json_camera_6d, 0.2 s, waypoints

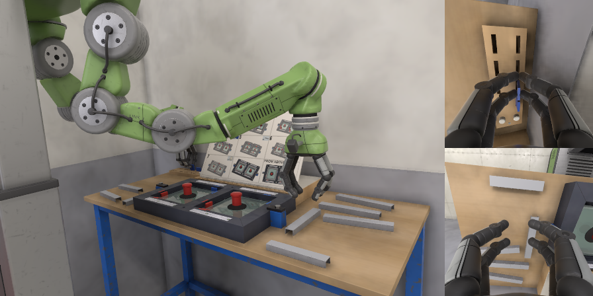R 200 103 729, 7 99 16, -83 -3 55, 32, tips 18 -24 147, 18 24 146, -18 24 147, -18 -24 147. L -162 77 1493, 21 92 32, 61 -38 69, 0, tips 18 6 146, 18 -7 146, -18 -9 147, -18 9 147. Base. Camera 351, -7 -99 -16
{"right": {"position": [0.200, 0.103, 0.729], "rotation": [-0.549, 0.168, -0.819, -0.833, -0.029, 0.552], "gripper": 0.032, "thumb": [0.018, -0.024, 0.147], "index": [0.018, 0.024, 0.146], "middle": [-0.018, 0.024, 0.147], "ring": [-0.018, -0.024, 0.147]}, "left": {"position": [-0.162, 0.077, 1.493], "rotation": [-0.761, -0.050, 0.647, 0.613, -0.382, 0.692], "gripper": 0.000, "thumb": [0.018, 0.006, 0.146], "index": [0.018, -0.007, 0.146], "middle": [-0.018, -0.009, 0.147], "ring": [-0.018, 0.009, 0.147]}, "base": [0.000, 0.000, 0.000]}

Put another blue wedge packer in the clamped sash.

{"right": {"position": [0.200, 0.103, 0.729], "rotation": [-0.549, 0.167, -0.819, -0.833, -0.029, 0.552], "gripper": 0.031, "thumb": [0.018, -0.024, 0.147], "index": [0.018, 0.023, 0.146], "middle": [-0.018, 0.024, 0.147], "ring": [-0.018, -0.024, 0.147]}, "left": {"position": [-0.163, 0.063, 1.480], "rotation": [-0.761, -0.050, 0.647, 0.614, -0.381, 0.692], "gripper": 0.000, "thumb": [0.018, 0.004, 0.145], "index": [0.018, -0.003, 0.145], "middle": [-0.018, -0.002, 0.145], "ring": [-0.018, 0.003, 0.145]}, "base": [0.000, 0.000, 0.000]}
